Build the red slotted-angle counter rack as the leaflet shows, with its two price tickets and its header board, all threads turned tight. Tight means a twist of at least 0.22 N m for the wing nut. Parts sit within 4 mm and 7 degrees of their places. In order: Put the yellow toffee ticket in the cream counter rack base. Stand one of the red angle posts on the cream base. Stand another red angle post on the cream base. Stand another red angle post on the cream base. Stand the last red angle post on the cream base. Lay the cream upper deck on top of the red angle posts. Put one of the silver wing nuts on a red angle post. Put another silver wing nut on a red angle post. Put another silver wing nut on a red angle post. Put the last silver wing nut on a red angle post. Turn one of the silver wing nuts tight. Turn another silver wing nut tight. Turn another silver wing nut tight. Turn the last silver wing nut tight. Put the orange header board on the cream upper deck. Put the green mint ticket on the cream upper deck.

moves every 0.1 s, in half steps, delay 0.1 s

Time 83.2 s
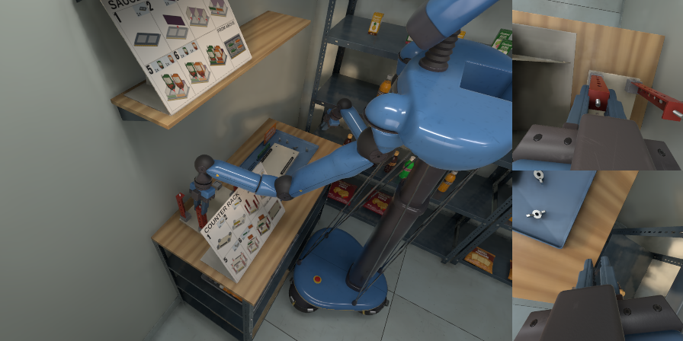C547 R606764585479590537490460591013e655736497 L447753426485596478417500556028e533712425

hold
L500504500502500499514
L502502499
L502500499
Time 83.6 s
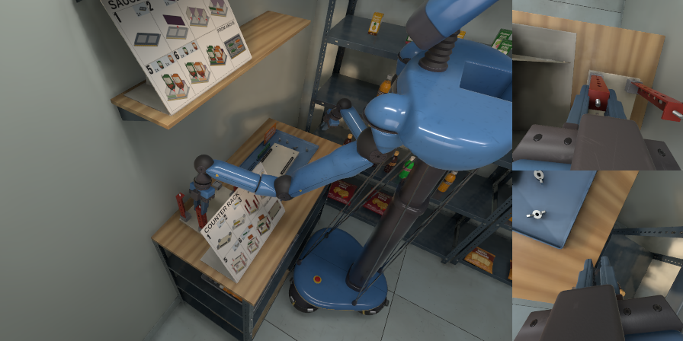C547 R605764585479590537490460591013e655736497 L447753426486597478417500556028e533712425

hold
L501500502
hold
hold
hold
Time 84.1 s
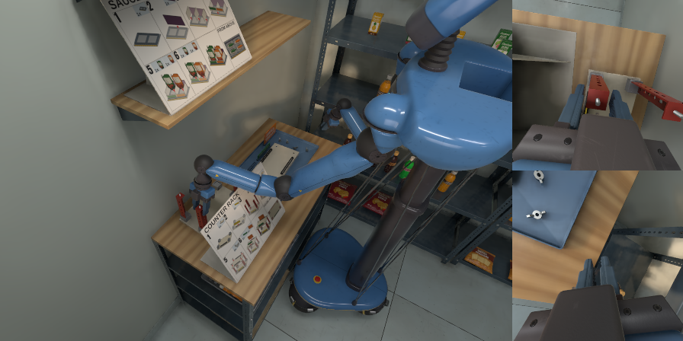C547 R605764585479590537490460591013e655736497 L447753427486597479417500556042e533712425

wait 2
R484502486503490498500 L503488501
R467504471507480493500 L505474504
R450506456511470488500 L505460508
R437506446515462486500 L506450506
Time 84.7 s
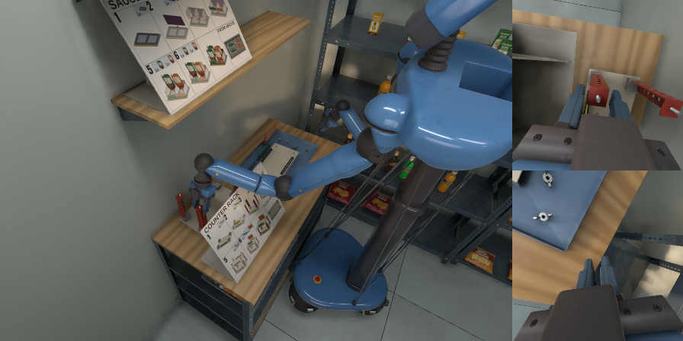C547 R599765579478590539475457587013e658736496 L448748428486597479417500556042e533711425

R427508435516456485500 L503442493500498504500
R421510429518452484500 L498438475503494508495
R416510425518450484500 L495434448506490510500
R414510422520448483500 L490430425507488515489
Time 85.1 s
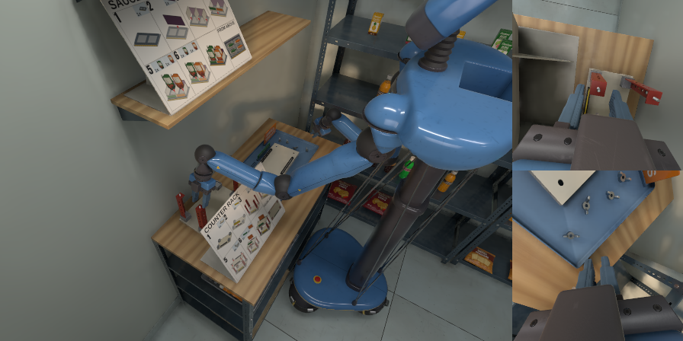C547 R582767564475587543442452566013e662736498 L448734422481596480415494553042e531711423

R411510421520446483500 L487428409508486516500
R410510420520446483500 L485428398509484518487
R409510418520444483500 L484426394507482519500
R407512417520444483500 L485426395509482521494
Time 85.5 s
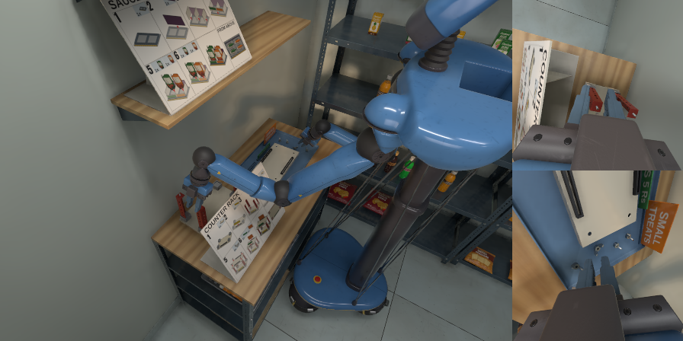C547 R565769549470584545418453533013e657736503 L445720403472594484412481543026e528708412

R407512417520444483500 L483426397509484521500
R408510416521444481500 L483426397507484519500
R408510416521446482500 L487430402507484519500
R408512416519446481500 L488436410508486516500
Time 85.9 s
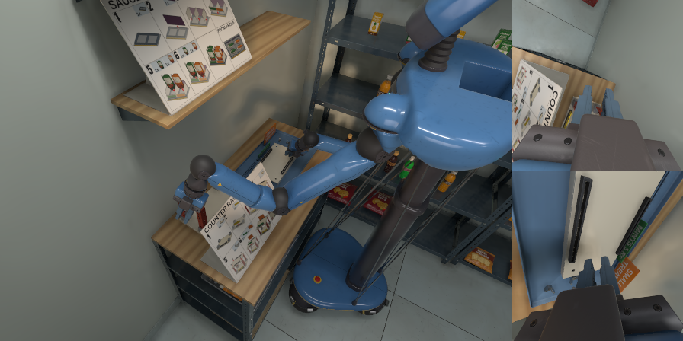C547 R542772528462581545407466484013e643736504 L442702378458590485411463529020e525703399

R408512416519444481500 L490448428506488513500
R408510416521444481500 L493462448505492511500
R411512417520446483500 L497480473502496506500
R416514421517448482500
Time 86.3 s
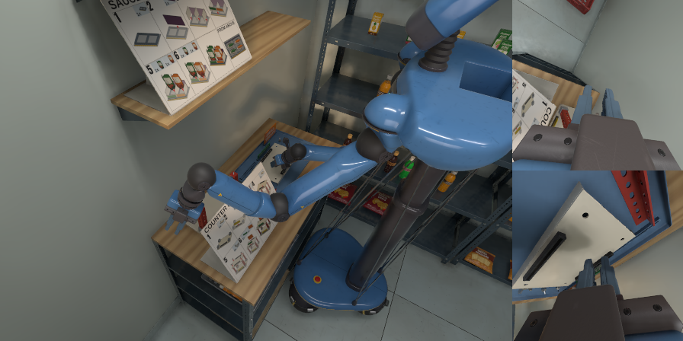C547 R522775509457580541419485443013e626733500 L440694366452587486413456521020e523698391

R429516434516456485500 L501500502
R443516449511466488500
R464518466507476493500
R482516483505486497500
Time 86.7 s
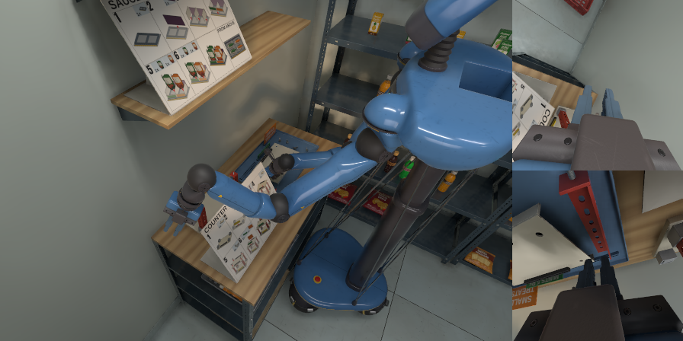C547 R510778498454581537435498424013e614728495 L440694366453587485413456522020e523698392

R494510494
hold
hold
hold
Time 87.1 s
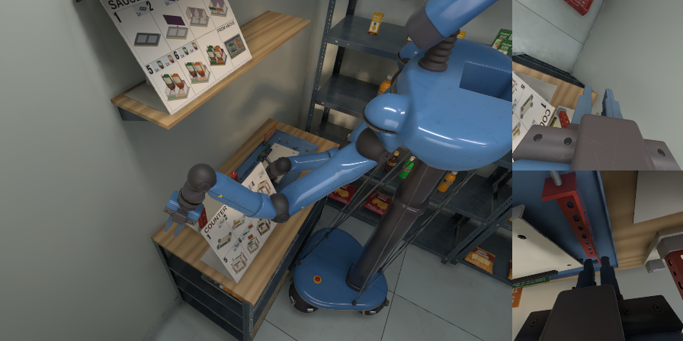C547 R509780497453581537438500421013e613728495 L440694366453587485413456522020e523698392

R501510502499500498500
R501520502
R501532502
R500538500
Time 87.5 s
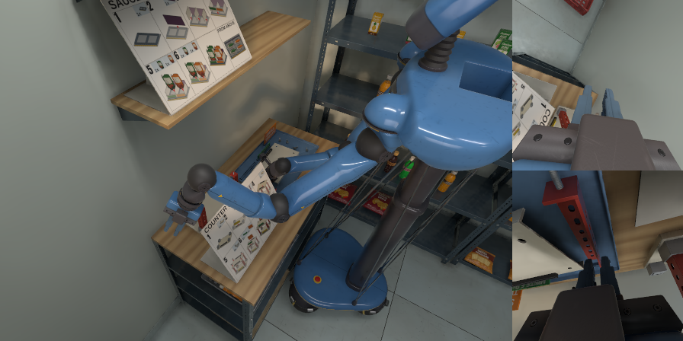C547 R509784497454581536438500421013e613727495 L440694366453587485413456522020e523698392

R500530500
R500518500
R500508500
hold
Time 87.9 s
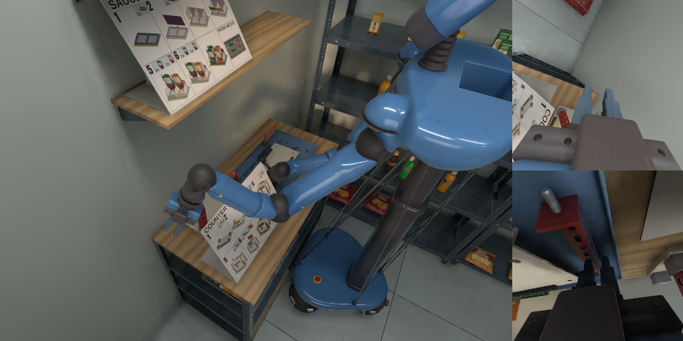C547 R509789497454581536438500421013e612727495 L440694366453587485413456522020e523698392

hold
R500500500498500501487
hold
R500500500500500500500
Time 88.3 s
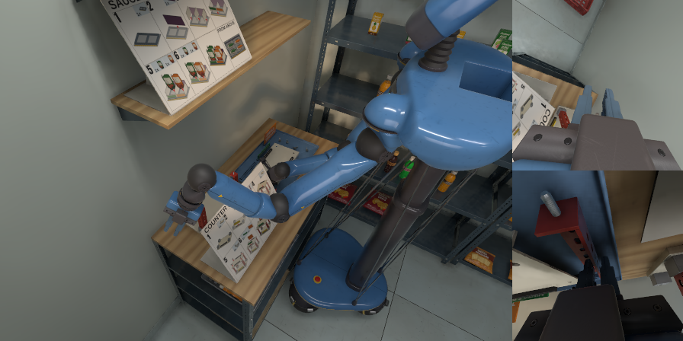C547 R508790497454581536438500421012e612727495 L440694366453587485413456522020e523698392

hold
hold
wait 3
R501490502 L496504524501504502507
R501478502 L490512551503510501513
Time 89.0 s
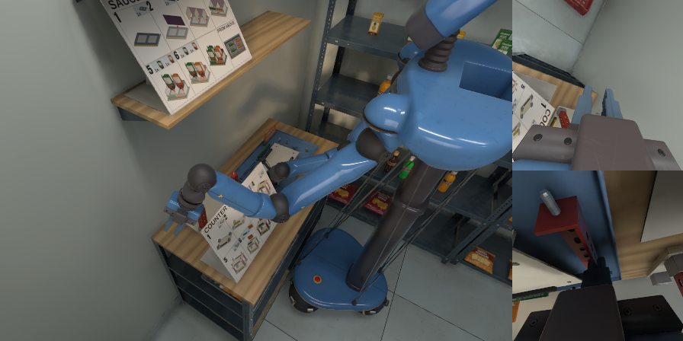C547 R509789497454581536438500421002e612727495 L440694368452587486413455522020e523699392

R501464502498502501500 L487518580503516501500
R503456505497506502500 L487522601506520501520
R508456516493514507500 L491526615506524501500
R515458526487522513500 L496528624506526501506
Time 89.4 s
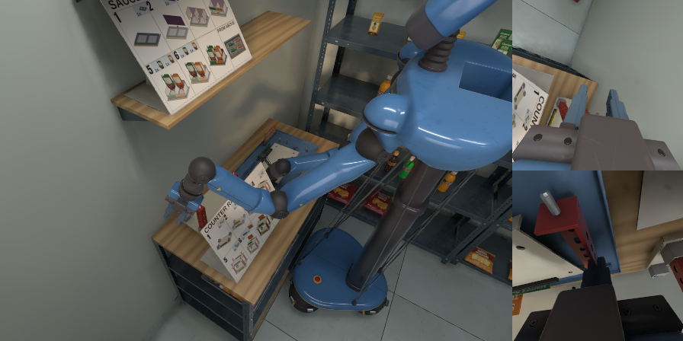C547 R509780498454581536434496425002e614728496 L437700389450587496418454533040e524703401

R524462537481532519500 L501528628507526500500
R530468547477540524500 L507528629507526500500
R534472552474546526500 L515528626507526500500
R535474554471550528500 L520528627507526500500
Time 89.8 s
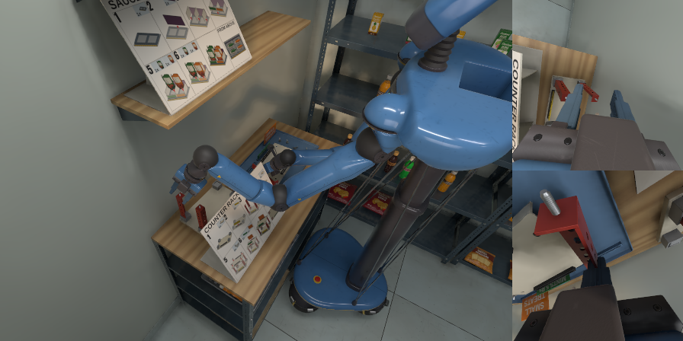C547 R514774507451579536421476444002e623732500 L438705414451587508424453545046e527707412

R536474556471550528500 L526528626509526499500
R535474558471550528500 L532528624509526499500
R535474558472550530500 L538526623508526497500
R536474556472550530500 L545526621508526497500
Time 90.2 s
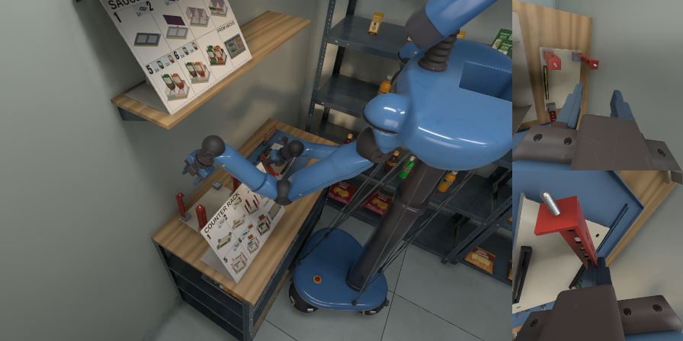C547 R522768519447576537415449486002e633735504 L444712441454586523434450556046e533712422

R536474556471550528500 L551526617509526499500
R536474556471550528500 L556524614508526497500
R537474557471550528500 L562522612508526497500
R537474557471550528500 L567524609508526497500
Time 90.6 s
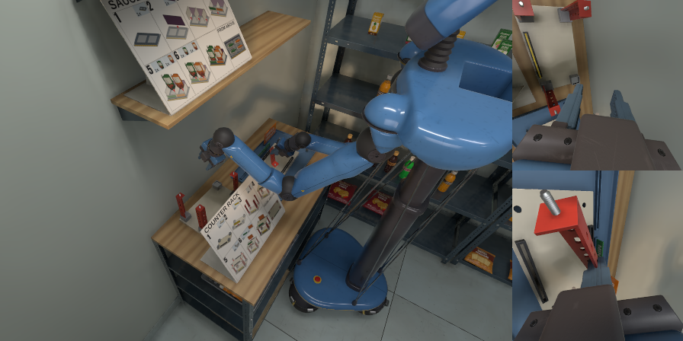C547 R530763531446573541432433529002e641736505 L455717467462585536445448565046e540716430

R537474557471550528500 L574524607508526497500
R537474554472550527500 L578524602507526496500
R534474552474546526500 L586524597508526495500
R530480547477540524500 L590520592508526495500
